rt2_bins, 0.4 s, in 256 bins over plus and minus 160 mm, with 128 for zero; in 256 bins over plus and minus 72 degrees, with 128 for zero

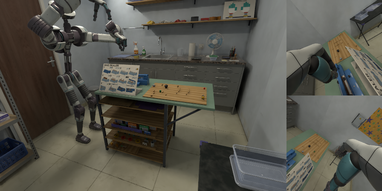R 650 -220 1494, 0 0 -100, 100 0 0, 119, tips 21 -14 152, 30 130 154, 6 130 155. L 661 60 1222, 0 1 -100, -100 0 0, 0, tips 21 -50 153, 25 -67 155, 8 -55 85. Base. Camera 1390 -1354 1395, -31 86 -41, 94 33 -4

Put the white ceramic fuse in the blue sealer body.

0 128 128 128 128 128 128 0 128 128 128 128 128 128 128 128 128 128 128 128 128 128 128 255 128 128 128 128 128 128 128 128 128 127 71 134
